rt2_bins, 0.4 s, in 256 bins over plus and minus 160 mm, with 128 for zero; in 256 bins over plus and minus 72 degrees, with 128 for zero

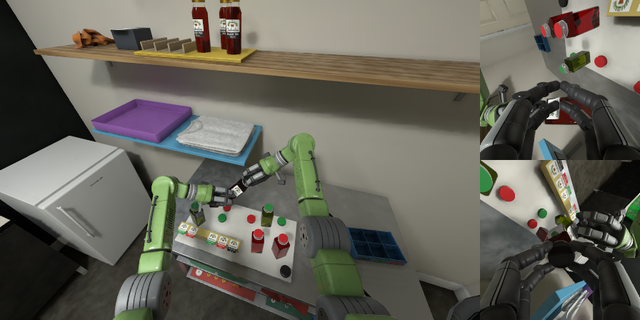R 627 -56 291, 1 71 -71, -53 60 60, 24, tips 19 -18 145, 18 23 146, -18 20 146, -18 -15 145. L 566 22 244, 12 -88 -47, 36 48 -80, 0, tips 18 6 146, 18 -7 146, -18 -7 146, -18 7 146. Base. Camera 120 -2 833, 76 -2 -65, -3 -100 0

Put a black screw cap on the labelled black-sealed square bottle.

0 128 128 128 128 128 128 236 128 128 128 128 128 128 128 128 128 128 128 128 131 123 129 144 144 146 255 128 128 128 128 128 128 128 128 128 128 128 128 128 128 128
